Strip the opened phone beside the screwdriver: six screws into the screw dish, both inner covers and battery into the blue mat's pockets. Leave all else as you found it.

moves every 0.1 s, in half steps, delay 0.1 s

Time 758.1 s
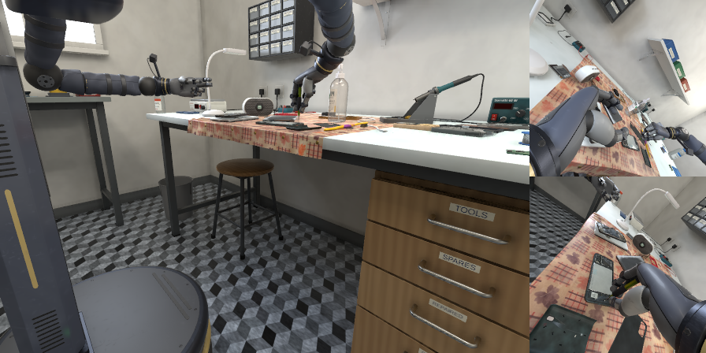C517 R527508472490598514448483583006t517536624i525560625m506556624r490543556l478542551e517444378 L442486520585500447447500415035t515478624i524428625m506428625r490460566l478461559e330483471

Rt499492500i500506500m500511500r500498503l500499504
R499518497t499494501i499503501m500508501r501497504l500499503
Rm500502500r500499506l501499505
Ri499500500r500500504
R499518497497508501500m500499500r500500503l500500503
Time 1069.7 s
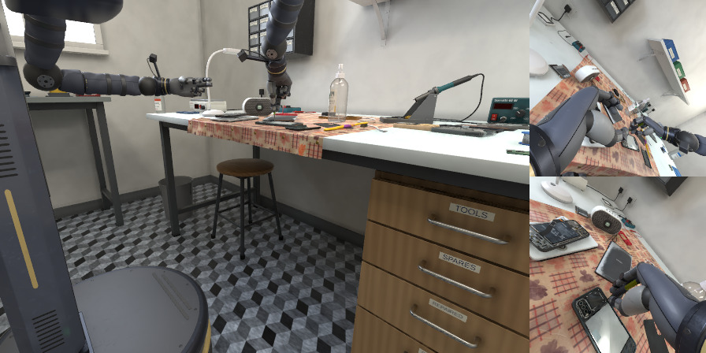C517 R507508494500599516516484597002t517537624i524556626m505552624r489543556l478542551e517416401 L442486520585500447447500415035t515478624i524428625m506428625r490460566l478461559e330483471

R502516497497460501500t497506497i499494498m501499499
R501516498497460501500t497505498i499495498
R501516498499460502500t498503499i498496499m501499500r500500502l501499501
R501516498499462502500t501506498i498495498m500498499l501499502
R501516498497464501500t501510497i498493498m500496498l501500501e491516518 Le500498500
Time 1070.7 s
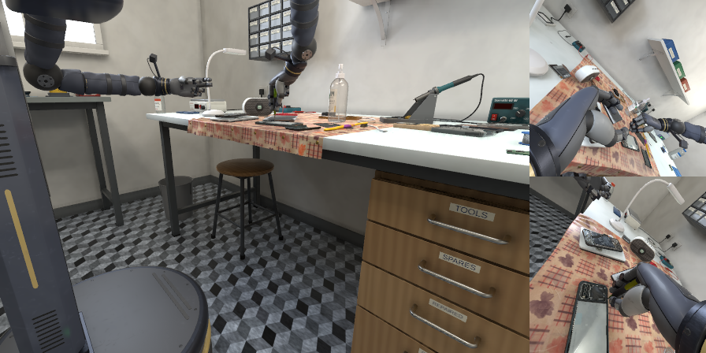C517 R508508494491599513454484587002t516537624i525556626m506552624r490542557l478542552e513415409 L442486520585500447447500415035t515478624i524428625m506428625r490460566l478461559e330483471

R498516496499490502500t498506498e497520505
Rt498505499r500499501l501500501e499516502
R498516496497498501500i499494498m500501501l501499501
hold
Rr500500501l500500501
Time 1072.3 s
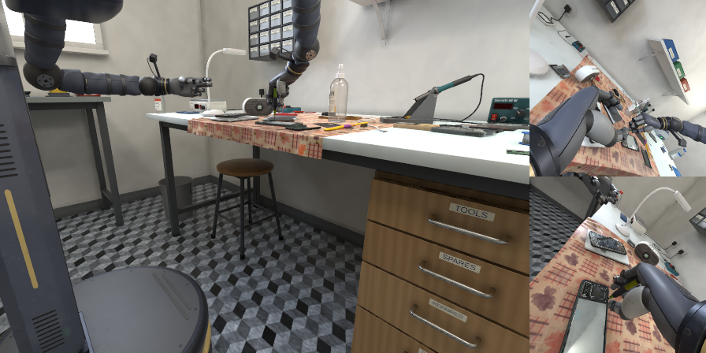C517 R508508494490599512447484584020t515529624i525566626m506563625r490542559l478541554e513417410 L442486519585500447447500415035t515478624i524428625m506428625r490460566l478461559e330483471

Rm501499500l500500502
R499516497497510501500r500500502
R498516496497528501500r500500502l500500502e512500477
R498516496500550500500e518492469
R496516495500568500500r500500502
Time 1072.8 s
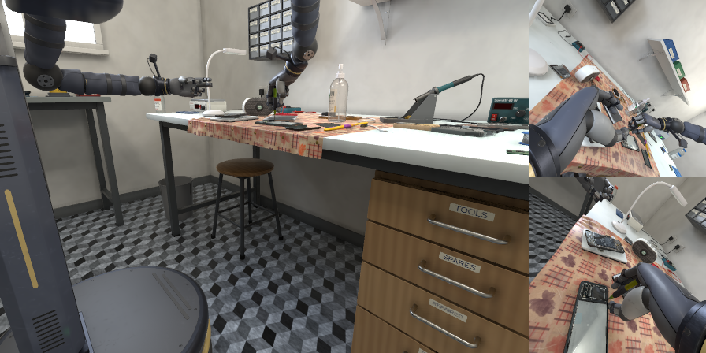C517 R508508494491599513456485589024t515528624i524566625m507566625r490541564l478540558e514416407 L441486520585500447447500415035t515478624i524428625m506428625r490460566l478461559e330483471

R496516495497578501500r500499501l500500501
R495516497497582501500r500499501
R494516498500582500500e503528492
R495516497498582499500l501499501e502566489
R498516496497584501500
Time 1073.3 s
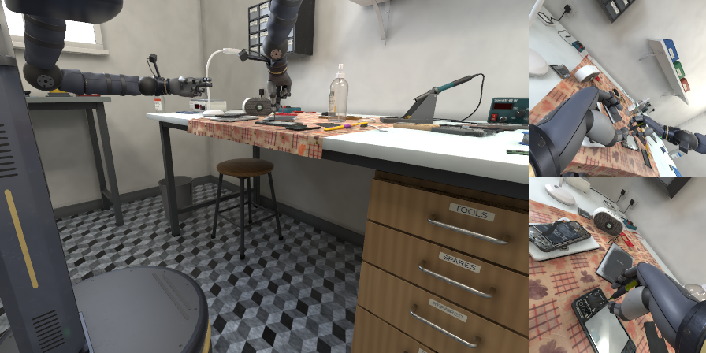C517 R507508495501599517525483595024t515528624i524566625m507566625r490541566l478540559e516413404 L441486520585500447447500415035t515478624i524428625m506428625r490460566l478461559e330483471

R498516496497584501500
R496516500497582501500
R496516502497582501500e458562551
R496516502497584501500e448562555
R497516501497584501500e439550561
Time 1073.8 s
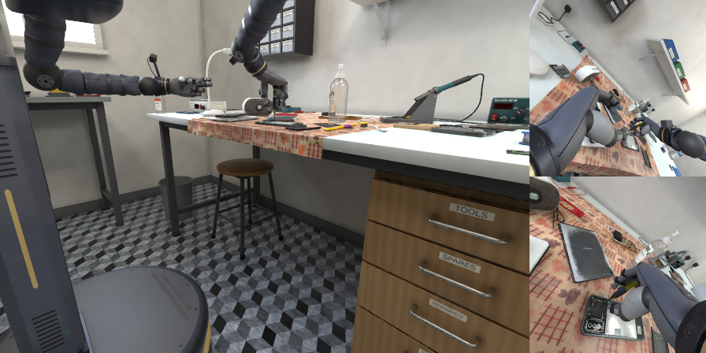C517 R507508495512599511585484550024t515528624i524566625m507566625r490540566l479539560e510428411 L441486520585500447447500415035t515478624i524428625m506428625r490460566l478461559e330483471

R497516501497574501500e439540558
R496516500497560501500e446530546
R497516498499540502500e462520533
R498516499499518502500
hold
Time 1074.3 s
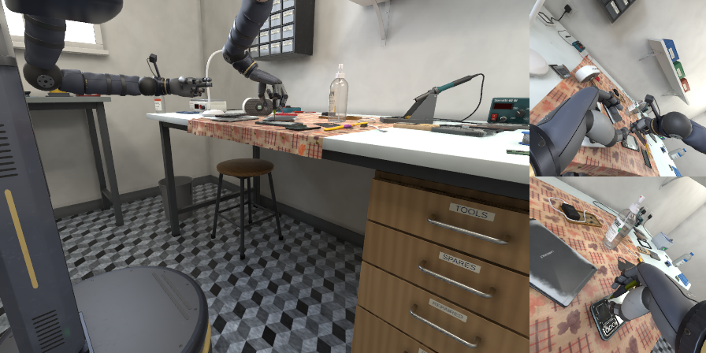C517 R506508495516599502598485492024t515528624i524566625m507566625r490540566l479539560e497436424 L441486520585500447447500415035t515478624i524428625m506428625r490460566l478461559e330483471

hold
hold
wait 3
Rt500504500i500496500m500496500
hold
Rt500504500i500496500m500496500
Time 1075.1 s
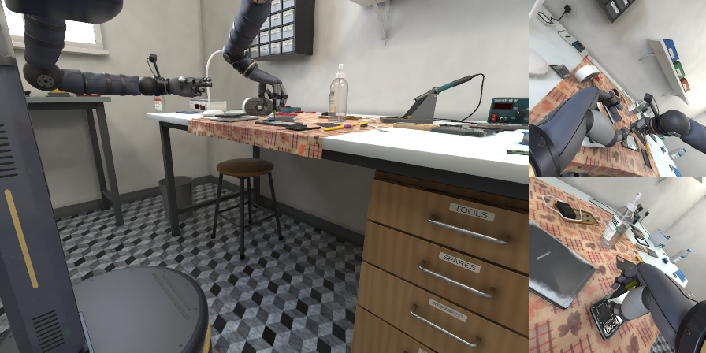C517 R506508495516599501598485490022t515528624i524566625m507565625r490540566l479539560e496436425 L442486519585500447447500415035t515478624i524428625m506428625r490460566l478461559e330483471

Rt500503500i500495500m500496500
Rt500503500m500496500
Rt500503500i500495500m500496500
Rt500504500i500496500m500496500
hold
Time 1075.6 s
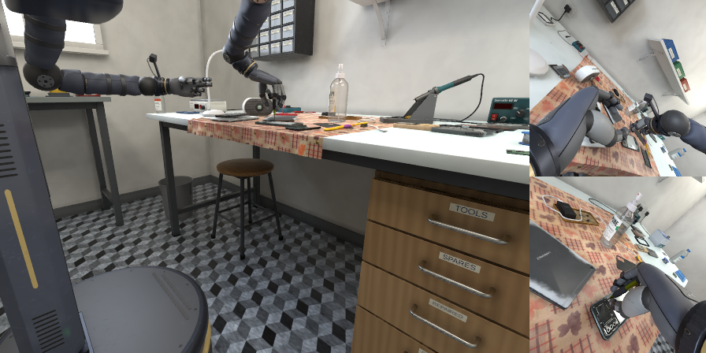C517 R506508495516599501598485490010t515534624i524559625m507559625r490540566l479539560e496436425 L442486519585500447447500415035t515478624i524428625m506428625r490460566l478461559e330483471

Rt500501500m499499500
Rt501507497i499496498m499497498r500500498l500501498
Rt502513495i498493497m499494497r500500497l500500497
Rt502515494i498492496m500493496l501500497
R499512497i498492497r500500497l501500497
R498504499m500494497r500500497
R498498499l500500498
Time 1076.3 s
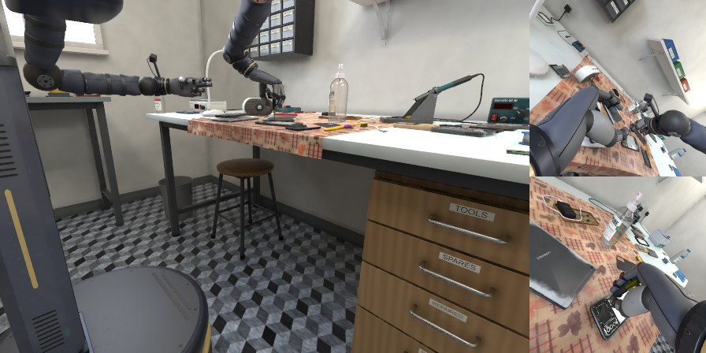C517 R506508495516599501598485490004t515537623i524557625m506556624r490540563l479539556e497436425 L442486520585500447447500415035t515478624i524428625m506428625r490460566l478461559e330483471

R498496499500500500500t501513496i498491497r500500497l500500498
R498494499
R498496499r500501497l500501498
R498498499
hold
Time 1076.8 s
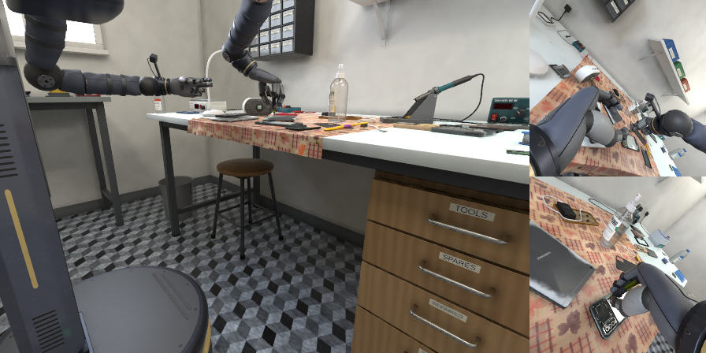C517 R506507495515599501598485490004t515537624i523557625m506556624r490540559l479540553e497436425 L442486520585500447447500415035t515478624i524428625m506428625r490460566l478461559e330483471

Rt501513495r499501498l500501499
hold
hold
Rm500495498r500502499l500501499
hold
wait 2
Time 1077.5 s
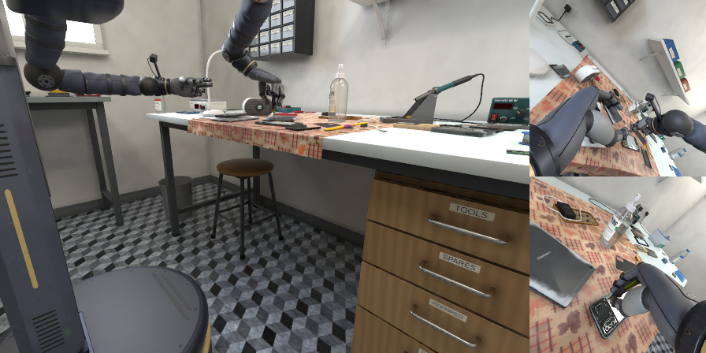C517 R506507495515599501598485490004t515538623i523557625m507556625r490543556l478542551e497436425 L442486520585500447447500415035t515478624i524428625m506428625r490460566l478461559e330483471

R502500501500510500500
R502500504499518502500e481522507
R501502503499514502500
R500502500500508500500e489518502
R500500500500504500500
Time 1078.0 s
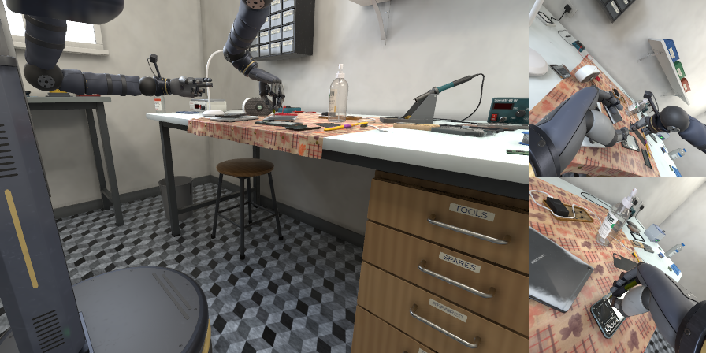C517 R506508495514599499597486482004t515538623i523557625m507556625r490543556l478542551e494439426 L442486520585500447447500415035t515478624i524428625m506428625r490460566l478461559e330483471

hold
hold
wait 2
R501500498
hold
hold
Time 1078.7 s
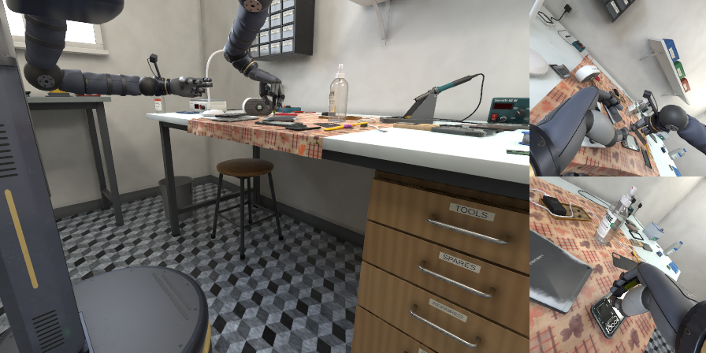C517 R506508495514599499597486480004t515538623i523557625m507556625r490543556l478542551e493440426 L442486520585500447447500415035t515478624i524428625m506428625r490460566l478461559e330483471

hold
R502500501t500513495
Re498510496
hold
hold
R502500501
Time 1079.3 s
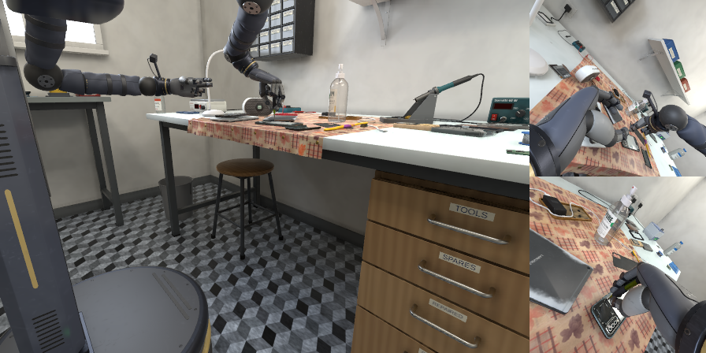C517 R506508495514599499597486480004t515538623i523557625m507556625r490543556l478542551e493441425 L442486520585500447447500415035t515478624i524428625m506428625r490460566l478461559e330483471

R502504501e497510498
hold
hold
hold
hold
hold
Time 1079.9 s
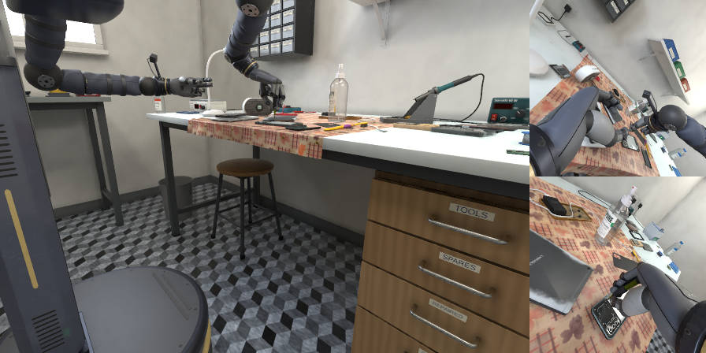C517 R507508495514599499597486480004t515538623i523557625m507556625r490543556l478542551e493443425 L442486520585500447447500415035t515478624i524428625m506428625r490460566l478461559e330483471

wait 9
R501500498
R501496498
R500496500
hold
R498498499
hold
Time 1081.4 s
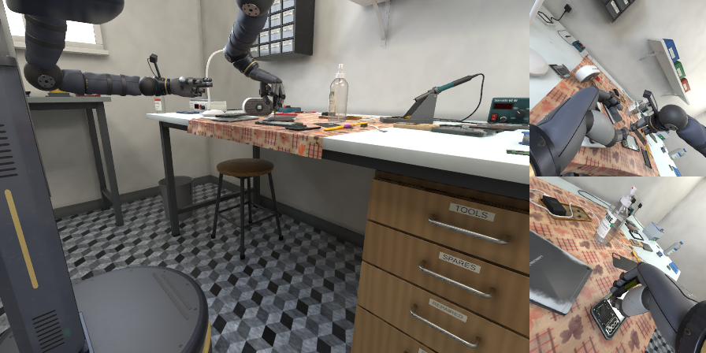C517 R507508495514599499597486480004t515538623i523557625m507556625r490543556l478542551e493442425 L442486520585500447447500415035t515478624i524428625m506428625r490460566l478461559e330483471

hold
hold
R500504500
R500506500
R500506500
hold
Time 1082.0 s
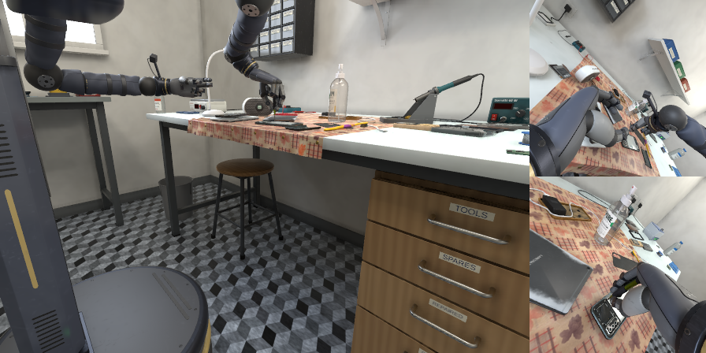C517 R507508495515599499597486480004t514538623i523557625m507556625r490543556l478542551e493443425 L442486520585500447447500415035t515478624i524428625m506428625r490460566l478461559e330483471

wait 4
R500498500
R500496500
R500496500
hold
hold
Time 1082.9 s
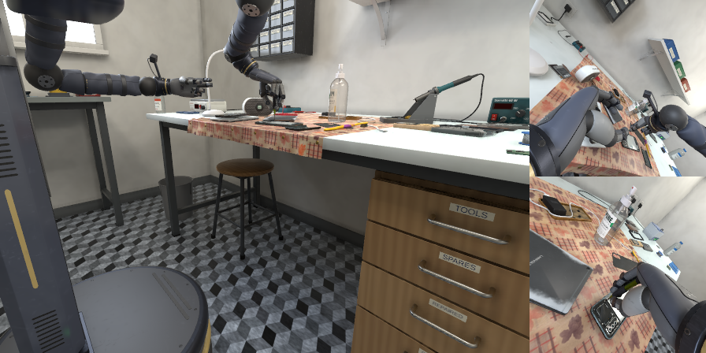C517 R507508495514599499597486480004t514538623i523557625m507556625r490543556l478542551e493443425 L442486520585500447447500415035t515478624i524428625m506428625r490460566l478461559e330483471

hold
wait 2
R500504500
R500506500
R500506500
hold
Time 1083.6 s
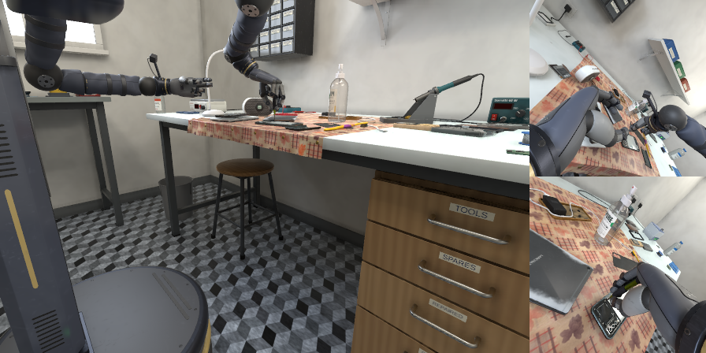C517 R507508495515599499597486480004t514538623i523557625m507556625r490543556l478542551e493443425 L442486520585500447447500415035t515478624i524428625m506428625r490460566l478461559e330483471

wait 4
R500498500
R500496500
R502496501
hold
hold
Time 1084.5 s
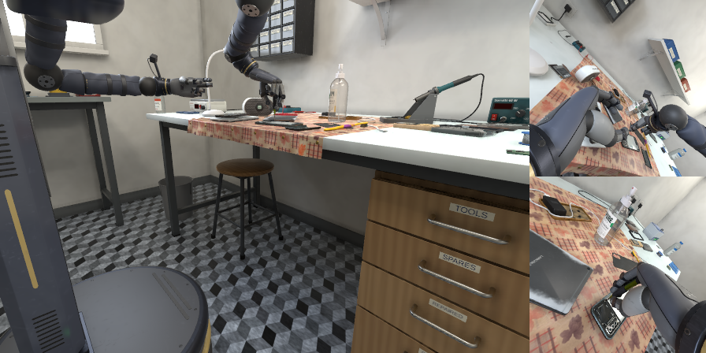C517 R507508495514599499597486480004t514538623i523557625m507556625r490543556l478542551e493443425 L442486520585500447447500415035t515478624i524428625m506428625r490460566l478461559e330483471

Rt501512496i498490496
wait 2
R501504498
R501506498
R500506500
hold
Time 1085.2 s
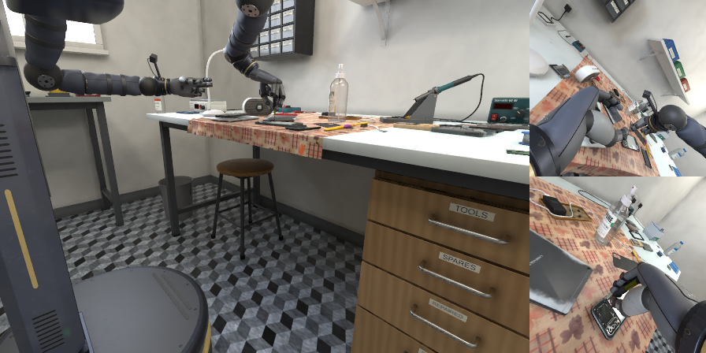C517 R507508495514599499597486480004t514537624i523556625m507556625r490543556l478542551e493443425 L442486520585500447447500415035t515478624i524428625m506428625r490460566l478461559e330483471

hold
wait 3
R499512497
R499520497
R499520497
hold
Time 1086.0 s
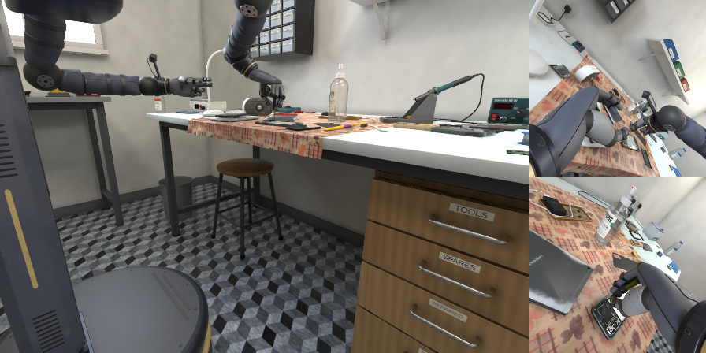C517 R507508495515599500597485480004t514537624i523556625m507556624r490543556l478542551e492443425 L441486519585500447447500415035t515478624i524428625m506428625r490460566l478461559e330483471

hold
Rt502514495i499492497m499494497
hold
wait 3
R499520497499488502500t502516494i497491497m500493497
R500520496499476502500
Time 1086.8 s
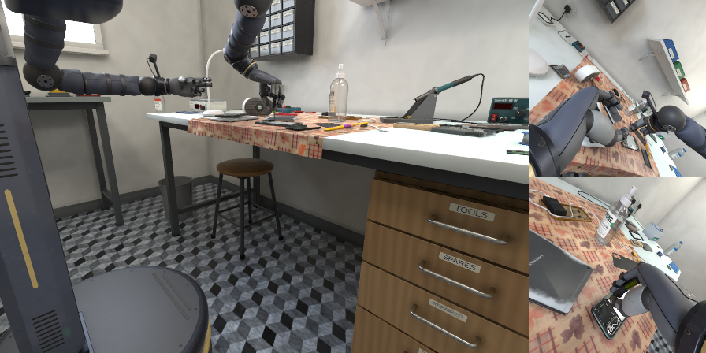C517 R506508495515599500597485481003t515538623i524556625m506555624r490543556l478542551e492443425 L441486519585500447447500415035t515478624i524428625m506428625r490460566l478461559e330483471

R500520496498472503500
R500520496498472503500t502516494i498490496
R500520496499470502500e525494476
R500520496499470502500
R500520496498472503500
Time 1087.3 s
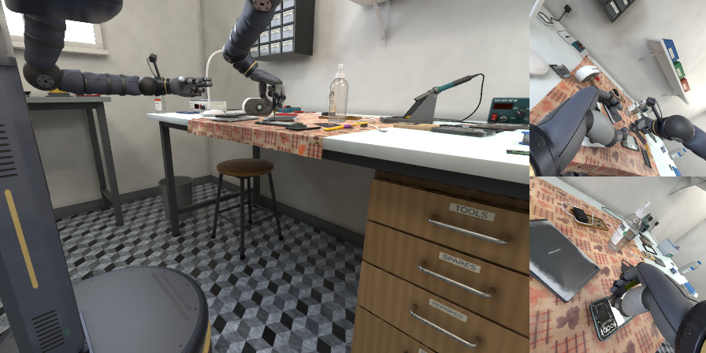C517 R506508495515599504599484507003t516538623i523557626m506554624r490543556l478542551e499442419 L441486519585500447447500415035t515478624i524428625m506428625r490460566l478461559e330483471

R500520496498474503500
R499520497499482502500
hold
hold
hold
hold
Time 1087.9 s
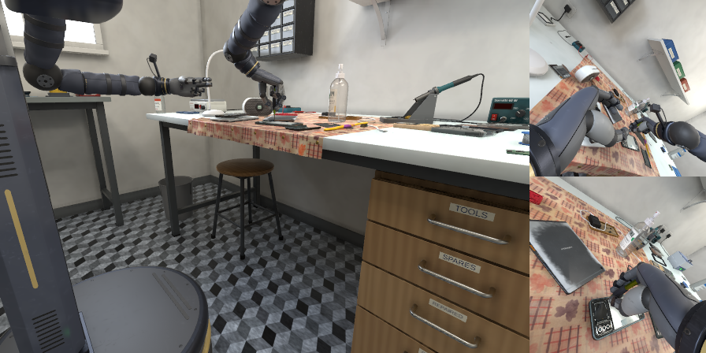C517 R506508495514599506596485522002t517538623i523557626m506554624r490543556l478542551e504440414 L441486519585500447447500415035t515478624i524428625m506428625r490460566l478461559e330483471

Rt498516494m500496498
hold
hold
R501520498499488502500
R500520496497476501500
R500520496499472502500t500516494m500495497
